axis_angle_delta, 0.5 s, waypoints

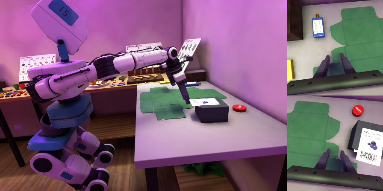R 705 -143 870, 33 7 -94, -2 -100 -8, 44. L 712 195 870, 34 -9 -94, -2 -100 9, 44. Base. Camera 466 -877 1170, 2 95 -32, 99 -5 -10

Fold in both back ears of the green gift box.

right position: 0.2 0.0 -3.0; rotation: -0.11 -0.99 0.02 0.7
left position: 0.2 -0.2 -3.1; rotation: -0.09 -0.81 0.58 0.9
base: 0.0 0.0 0.0
